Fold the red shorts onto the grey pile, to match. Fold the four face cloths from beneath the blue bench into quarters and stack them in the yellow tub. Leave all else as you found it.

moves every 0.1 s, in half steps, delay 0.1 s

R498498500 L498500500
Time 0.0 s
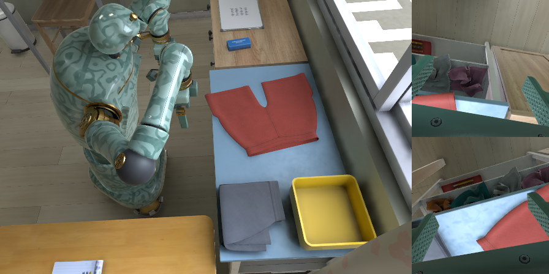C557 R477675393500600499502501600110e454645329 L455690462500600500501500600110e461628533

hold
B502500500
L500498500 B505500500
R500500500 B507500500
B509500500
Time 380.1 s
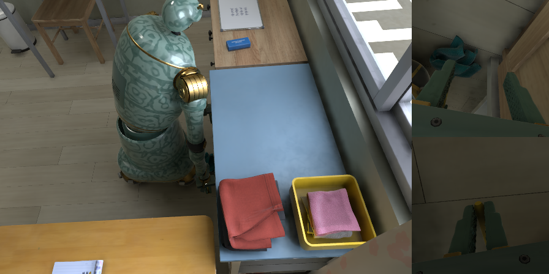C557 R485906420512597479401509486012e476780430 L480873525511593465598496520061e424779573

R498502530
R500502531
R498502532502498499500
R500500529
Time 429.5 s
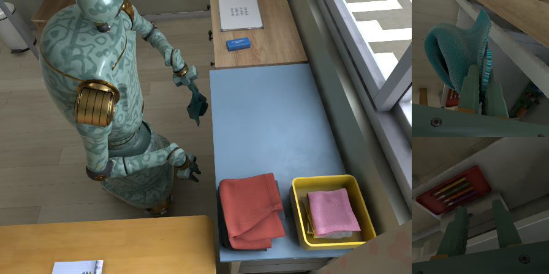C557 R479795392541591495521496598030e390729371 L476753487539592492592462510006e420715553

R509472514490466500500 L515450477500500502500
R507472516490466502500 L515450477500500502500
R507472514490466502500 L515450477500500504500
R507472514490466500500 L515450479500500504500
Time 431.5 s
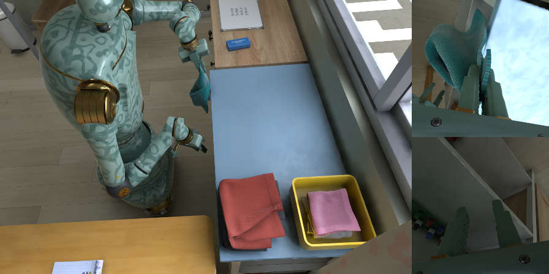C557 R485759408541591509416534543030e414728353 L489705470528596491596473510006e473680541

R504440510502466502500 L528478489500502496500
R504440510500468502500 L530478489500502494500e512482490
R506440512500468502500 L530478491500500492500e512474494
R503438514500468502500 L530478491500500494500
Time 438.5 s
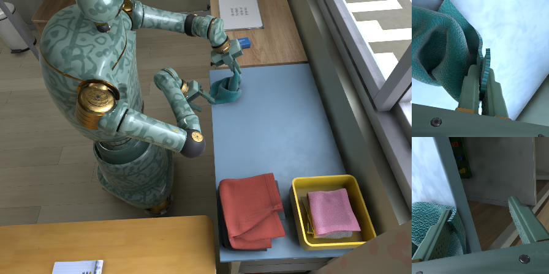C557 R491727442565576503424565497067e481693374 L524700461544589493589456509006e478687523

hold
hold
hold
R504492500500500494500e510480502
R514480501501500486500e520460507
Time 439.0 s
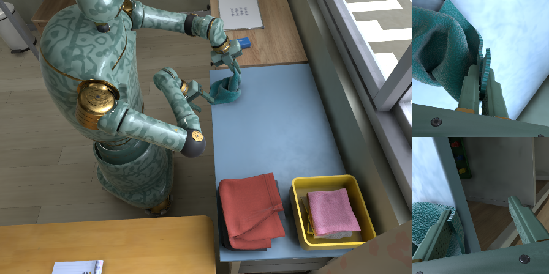C557 R491727442565576503424565497067e481693374 L524700461544589493590457509006e478687523

R520472501501500480500e526450511
R518472501501500482500e524452511
R512480500500500488500e514468507
Re504486502
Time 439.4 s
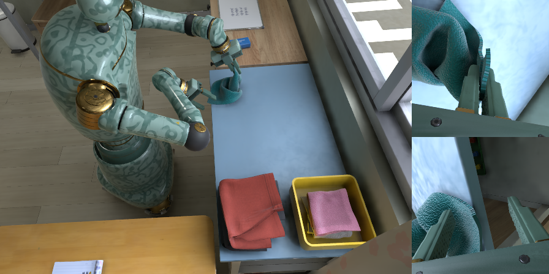C557 R494722442574568503432574497066e485684376 L524700461544589493590457509006e478687523

hold
hold
R498498498500498500492e504492500
R496496496e508484500
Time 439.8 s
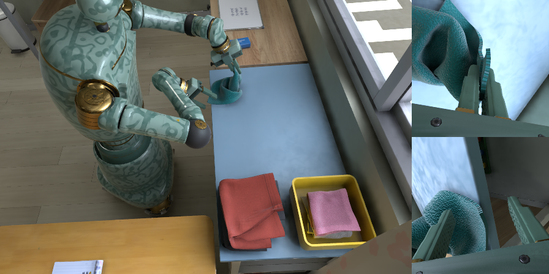C557 R495721442575566503434575497066e486683376 L524700461544589493590456509006e477687523

R498496496500500500492e506486502
R498498500500502500492
R498500500500500500492
R498500500500500500492
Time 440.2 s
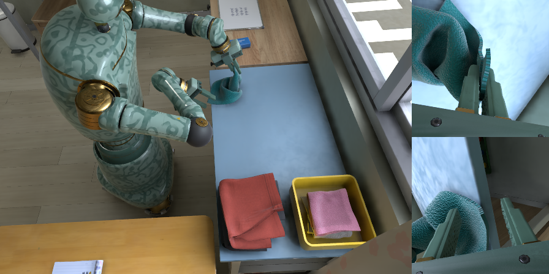C557 R494721442575566504434575497050e487680376 L524700461544589493590457509006e478687523

R500500500500500500492
R500498500500500500492
R500498500500500500492
R498498500500500500492
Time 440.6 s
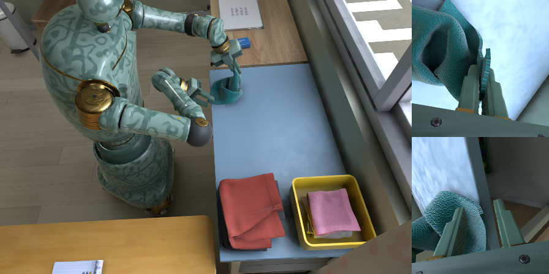C557 R494721442575566504434575497034e487680376 L524700461544589493590457509006e478687523

R498500500500500500492
R498500500500500500492
R500500500500500500492
R500498500500500500492
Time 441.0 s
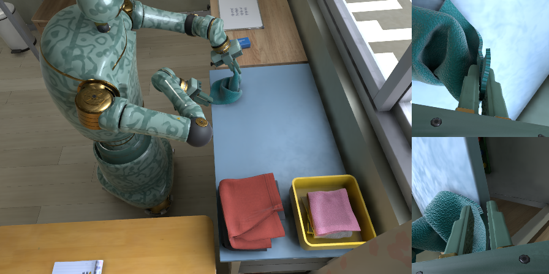C557 R494721442575566504434575497018e487680376 L524700461544589493590457509006e478687523

R500498500500500500494
hold
R498500500500500500497
hold
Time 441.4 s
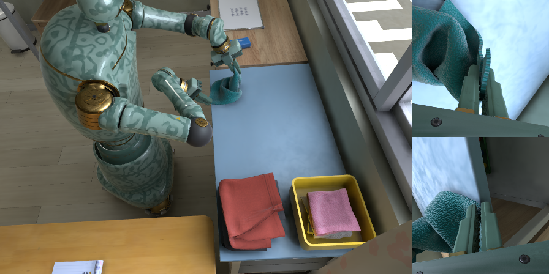C557 R494721442575566504434575497005e487680376 L524700461544589493590457509006e478687523

R498496500e502488502
R498494498500500502500e506478504
R496492498e508472504
R496492498500500502500e508474506
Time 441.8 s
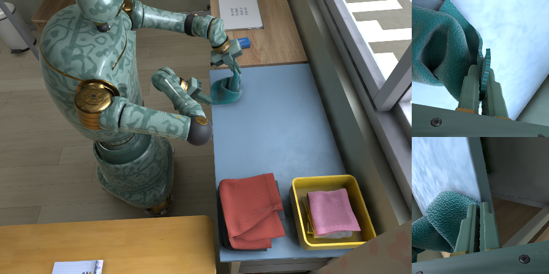C557 R494720442575567504434575497003e488678377 L524700461544589493590456509006e477687523

R498492500500500502500
R498496500
hold
hold
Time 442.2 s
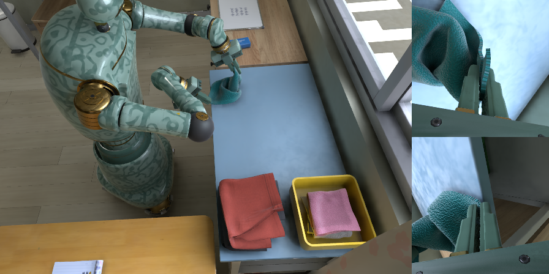C557 R494719442574568504432574497003e489674377 L524700461544589493590457509006e477687523

L500498502500500500537
R500496498500500502500
R500494498 L498496504
R498494498500500504500
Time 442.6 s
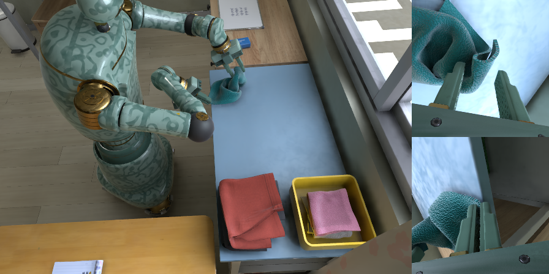C557 R494719441573568504432573497003e489674377 L524700461544590493590457509043e478687523

R498494500 L500496504
R500494498500500504500 L500494504498502500500
R500484490500500508500 L497480516494506500500
R503474484500500512500 L495464528488510500500
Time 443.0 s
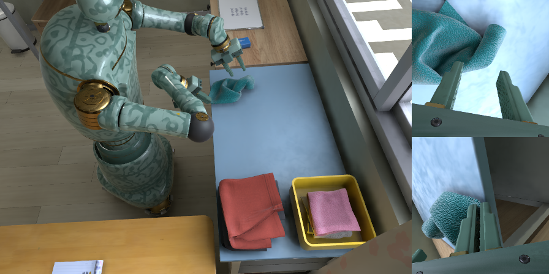C557 R494718441572570504430572497003e489673376 L524699462544589492590457509043e477686524

R503468480499502514500 L493452536486512497500e489500538
R503466480499502514500 L493452536486512497500e487500536
R503466480499500514500 L493454536486512499500e487496536
R505464480500500512500 L495454536484512499500
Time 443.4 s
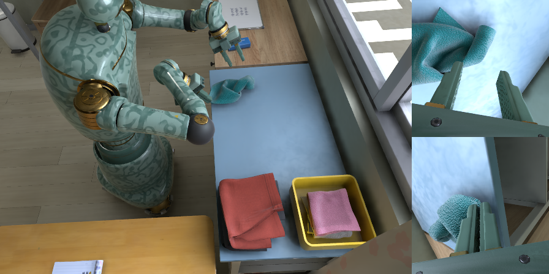C557 R494712437565576503424565497003e489668370 L523691468544588481590456506043e475686531

R513454482500500510500 L495468534482512499500
R521442485 L495484530482510499500
R527434485500500504500 L495492530480508499500
R527432485500502504500e497460478 L495492530480508497500
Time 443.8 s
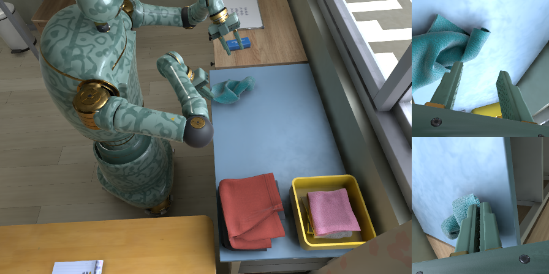C557 R497703434560580503420560496003e489661364 L522685475542584466590457504043e471688537

R525430483e495462480 L495492530480510497500
R525430485500500502500 L495494528480510499500
R525432485500500502500 L493492528480510499500
R525432485500500504500 L493492530480510499500
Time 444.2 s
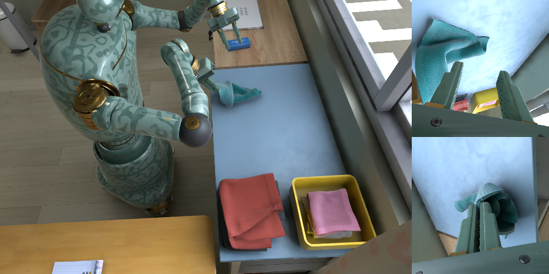C557 R503689430558581503419558496003e487653359 L521683481540578452590456504043e465694541

R527432485 L495492530480510499500e476524505
R527432487 L495492528480508499500e478524503
R528432491500500498500 L493498518480510499500e480526497
R530432495500500494500 L494504510480510499500e480530491
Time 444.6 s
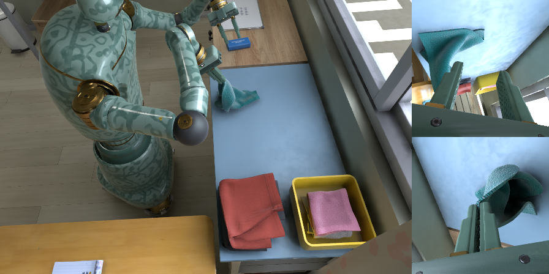C557 R508675428557582503418557496003e486645356 L520682487537570438590456504043e460699543

R532432497500500492500 L496506504478510499500
R532432499500500492500 L496506504478510499500
R532432499500500492500e500480512 L494506506478510499500
R532432499500500490500 L494506506478510499500
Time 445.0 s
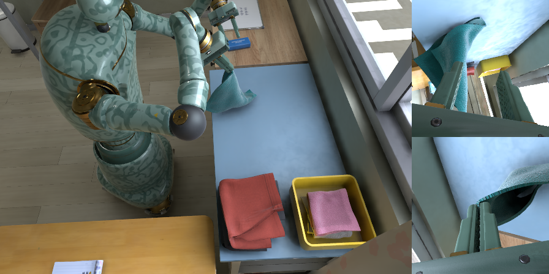C557 R515661427560580503420560496003e485638356 L519683488532559426590457504043e456705541

R532432499500500490500 L494506506478510499500
R534430499500500490500 L494506504478512499500
R532432499500500490500 L494506504478512499500
R530438499500500492500 L496506506478510499500
